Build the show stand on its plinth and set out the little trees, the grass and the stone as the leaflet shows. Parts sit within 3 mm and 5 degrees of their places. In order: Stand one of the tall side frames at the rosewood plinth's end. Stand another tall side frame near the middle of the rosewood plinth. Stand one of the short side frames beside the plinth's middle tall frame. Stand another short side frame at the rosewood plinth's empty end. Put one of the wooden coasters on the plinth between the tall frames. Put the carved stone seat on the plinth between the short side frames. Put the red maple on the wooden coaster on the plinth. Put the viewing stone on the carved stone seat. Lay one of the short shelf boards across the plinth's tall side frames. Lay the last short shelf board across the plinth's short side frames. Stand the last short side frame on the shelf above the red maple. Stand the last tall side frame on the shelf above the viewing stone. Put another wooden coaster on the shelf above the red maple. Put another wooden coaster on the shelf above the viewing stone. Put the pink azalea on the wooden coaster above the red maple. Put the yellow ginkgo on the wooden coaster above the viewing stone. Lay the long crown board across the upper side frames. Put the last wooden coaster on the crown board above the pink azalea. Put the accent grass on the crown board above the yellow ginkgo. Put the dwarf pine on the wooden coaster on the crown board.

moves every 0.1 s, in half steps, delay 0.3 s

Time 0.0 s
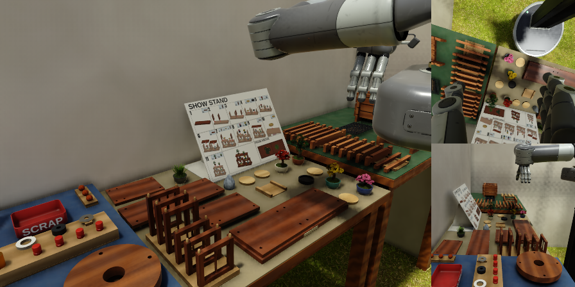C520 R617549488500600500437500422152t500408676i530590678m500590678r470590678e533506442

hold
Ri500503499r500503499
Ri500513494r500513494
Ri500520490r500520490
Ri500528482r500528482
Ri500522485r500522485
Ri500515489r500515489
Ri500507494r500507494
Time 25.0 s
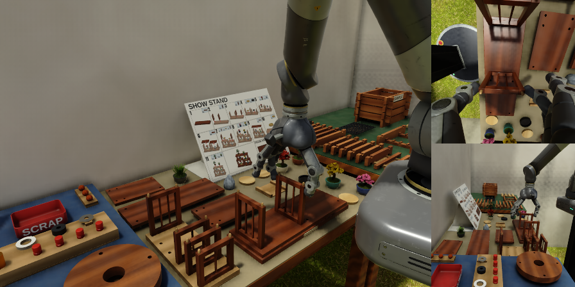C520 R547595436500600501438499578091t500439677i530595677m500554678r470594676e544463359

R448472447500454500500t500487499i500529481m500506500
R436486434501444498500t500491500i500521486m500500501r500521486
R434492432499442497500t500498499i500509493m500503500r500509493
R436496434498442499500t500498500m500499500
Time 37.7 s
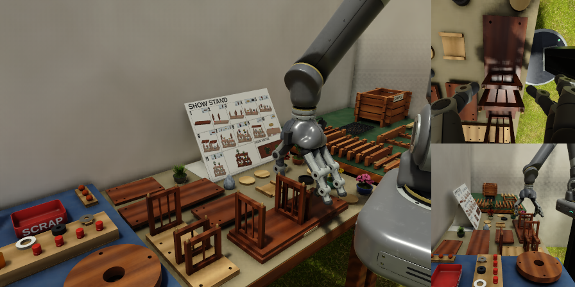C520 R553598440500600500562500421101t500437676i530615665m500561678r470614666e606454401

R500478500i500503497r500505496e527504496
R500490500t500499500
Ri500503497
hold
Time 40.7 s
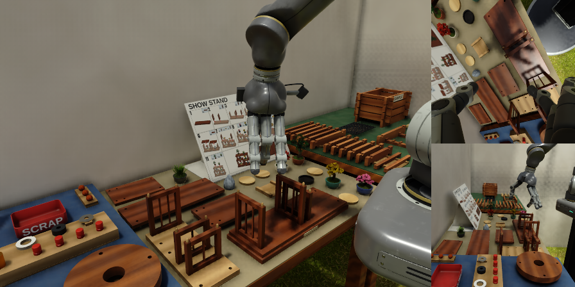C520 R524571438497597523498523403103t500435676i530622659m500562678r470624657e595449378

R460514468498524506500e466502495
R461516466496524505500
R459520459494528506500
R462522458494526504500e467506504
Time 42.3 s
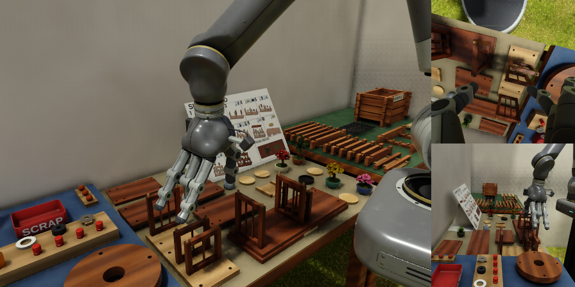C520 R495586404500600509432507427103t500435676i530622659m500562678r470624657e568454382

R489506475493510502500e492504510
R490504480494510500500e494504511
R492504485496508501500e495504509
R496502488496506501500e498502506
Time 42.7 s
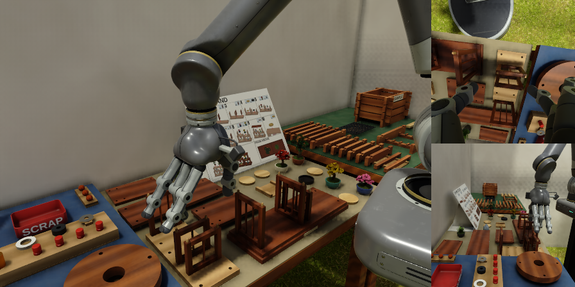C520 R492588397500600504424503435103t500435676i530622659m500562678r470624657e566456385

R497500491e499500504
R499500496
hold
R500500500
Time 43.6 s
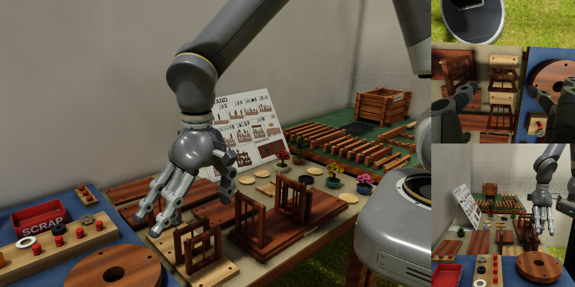C520 R490589393500600500421500439103t500435676i530622659m500562678r470624657e565456386

R500564500
R498560499499502502500
R498548499
R502532501
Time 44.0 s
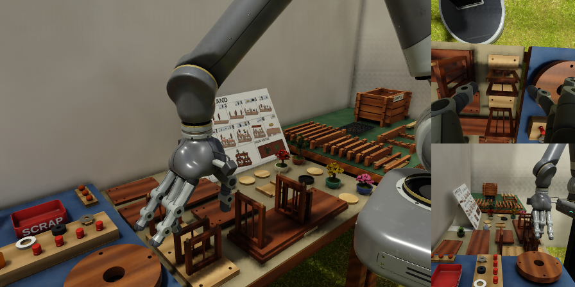C520 R490598393501600500421501439103t500435676i530622659m500562678r470624657e558460389

R502518501
R500508500
hold
hold
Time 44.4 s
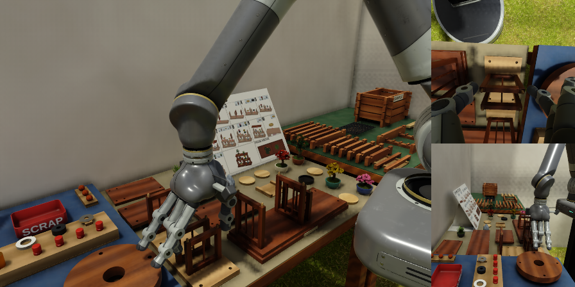C520 R490607393500600500420500440103t500435676i530622659m500562678r470624657e553462391

hold
Rt500509500i500503497m500491500
Rt500503500i500502498m500495500
Rt500511500i500499500m500483500r500495504
Rt500504500i500503497m500495500r500501500
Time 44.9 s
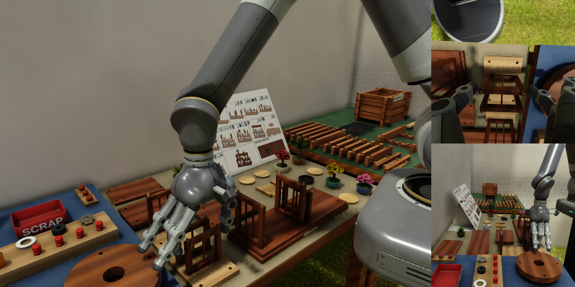C520 R490608393500600500420500440103t500436676i530622659m500562678r470624657e553463391

Rt500502500m500493500r500501500
Rt500512500i500503498m500480498r500497503
Rt500522498i500498501m500465493r500493506
Rt500525497i500494505m500463492r500491508
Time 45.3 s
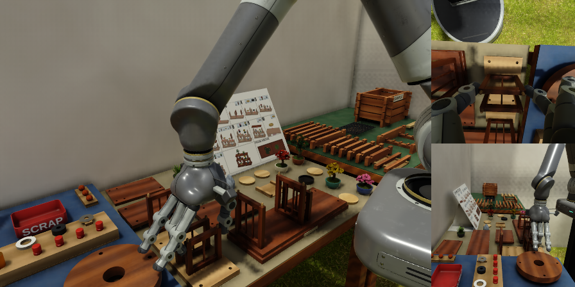C520 R490608393500600500420500440089t500441676i530619662m500553678r470623659e553463391

Rt500526497i500492506r500491507
R502498501t500522498i500492506m500468494r500494504
R502488501t500519498i500493505m500471495r500494504
R500476500t500517499i500497502m500474496r500496503
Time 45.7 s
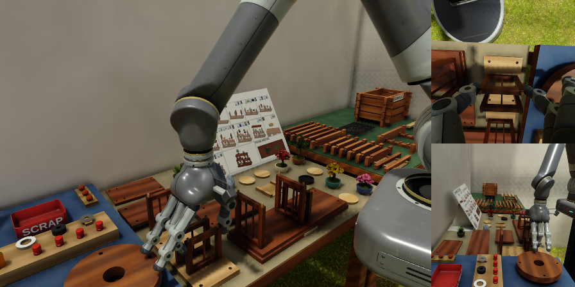C520 R490608393500600500420500440085t500442676i530617664m500551678r470615665e553463391

R503458503t500516499m500476497r500494504
R508438507500504500500t500515499m500478497r500495503
R520418515500510500500m500479497r500499500
R534402524501516498500t500514499r500499500
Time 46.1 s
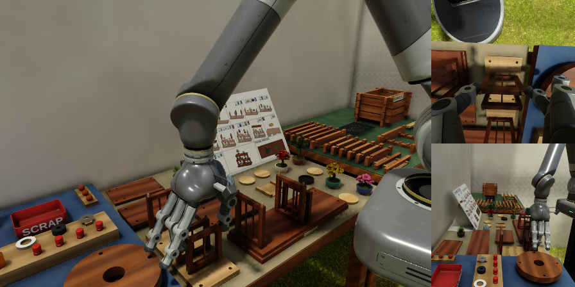C520 R490604393500600500420500440086t500442676i530606672m500551678r470609669e557460390

R542392533501520498500r500498501
R544388534498522499500r500495503
R556404542499526497500r500495503
R574434556499534497500
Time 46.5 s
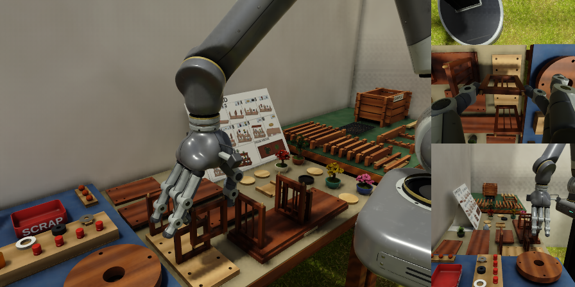C520 R496585397499600500415500447086t500442676i530605672m500551678r470605671e575453383

R588464570499542497500
R597482577499548497500m500479498
R600492578501550498500
R602498579501548498500
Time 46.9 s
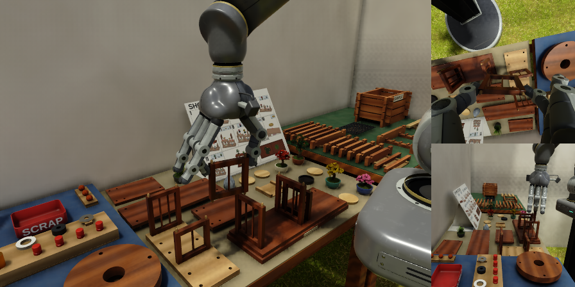C520 R509567408499600500405499468086t500442676i530605672m500551678r470600674e591450374

R602500579501548498500
R602502579501550496500
R600504578501550496500
R601506576499548497500
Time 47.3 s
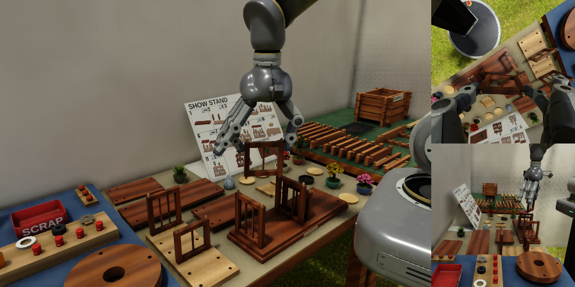C520 R531565425498600500400498504086t500442676i530605672m500552678r470600675e600449369

R597522575501546498500
R590548570501542496500
R585568567501540496500
R584574564501540498500
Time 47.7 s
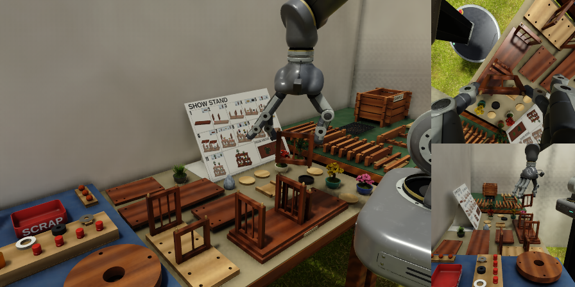C520 R553566442499600499408499540086t500442676i530605672m500552678r470600675e600449370

R583574562503538499500
R579570560503536499500
R563566546503530499500
R537562527503518499500
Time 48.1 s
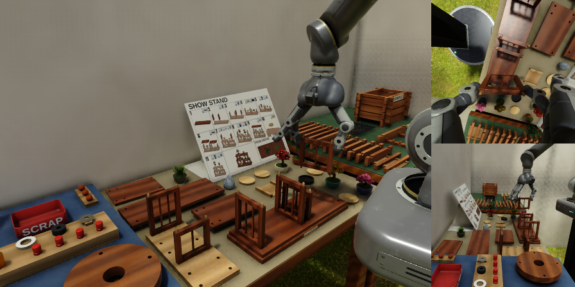C520 R572580456499600499425500566086t500442676i530605672m500552678r470600675e594450384

R515550511
R505532504503502499500
R502518501
R500510500
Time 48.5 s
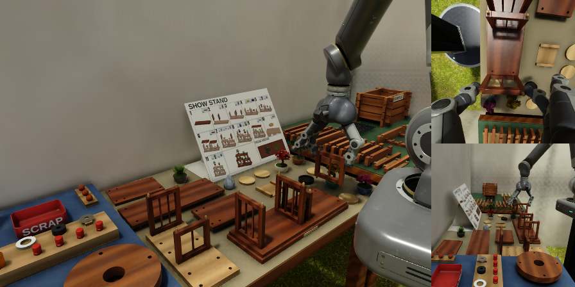C520 R583594464499600499438500578086t500442676i530605672m500552678r470600675e590453398

R500506500
R500504500
hold
hold
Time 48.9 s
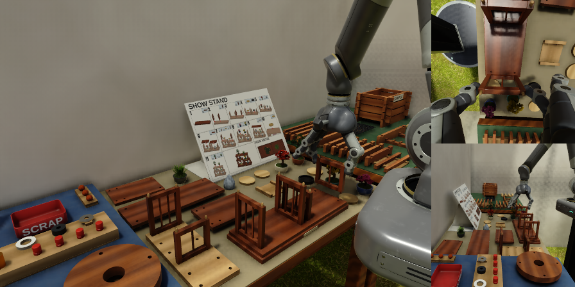C520 R583598464500600500438500579086t500442676i530605672m500552678r470600675e589454400

hold
R497510497502500501500
R493522496
R495522496
R498516499
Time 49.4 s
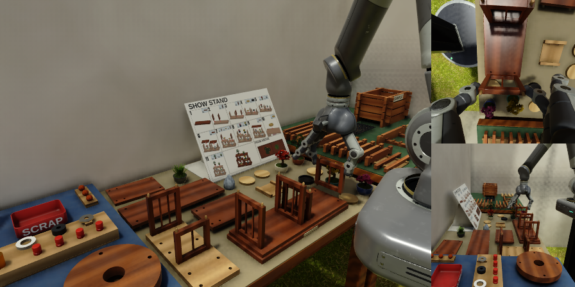C520 R583599464500600500438500579086t500442676i530605672m500552678r470600675e589454401

R500512500
R500512500
R500512500
R500510500
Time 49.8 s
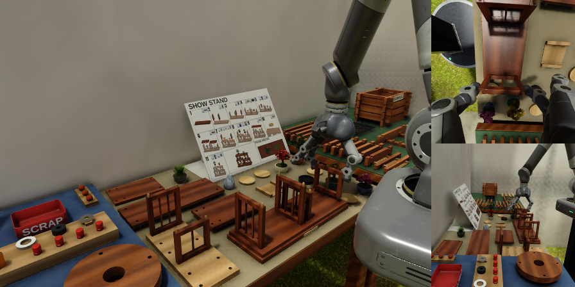C520 R582603464500600500438499579086t500442676i530605672m500552678r470600675e587456404

R500506500
hold
hold
Rt500506500i500501499m500489499
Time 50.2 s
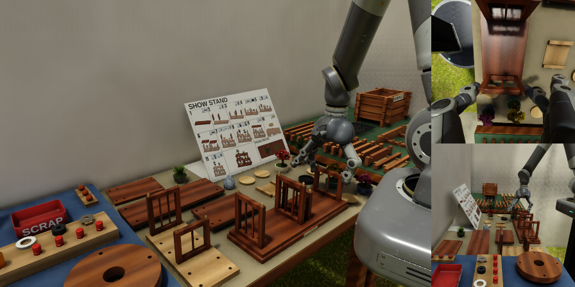C520 R582605464499600501438499579086t500442676i530605672m500552678r470600675e587456406

Rt500500501i500501500m500499500
Rt500498500m500501500
Rt500497500i500502499m500503500
Rt500497500m500504500
Rt500493500i500506496m500509500r500507496
Rt500495500i500511492r500514491
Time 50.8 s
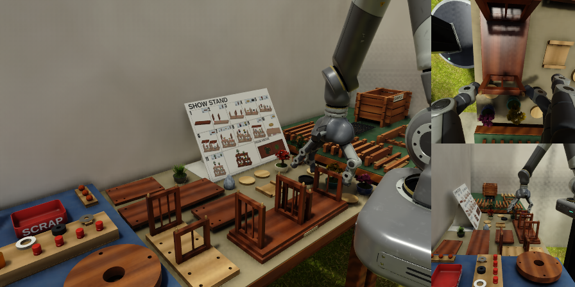C520 R582606464499600501438499579091t500440676i530605672m500554678r470600675e587456406

Rt500498500i500513490m500505500r500518487
Ri500513490r500516488
Ri500509492r500512491
Ri500506495r500507494
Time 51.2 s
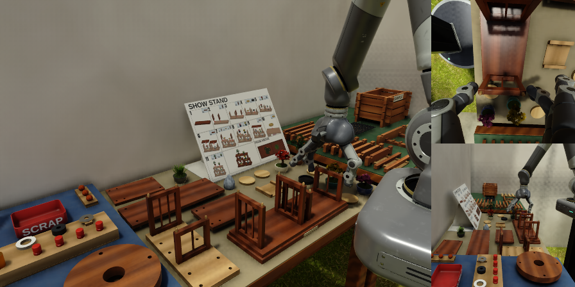C520 R582606464499600501438499579103t500435676i530615665m500562678r470612667e587456406

R500498500i500503497r500504497
R500492500
R500484500
R500474500i500504497
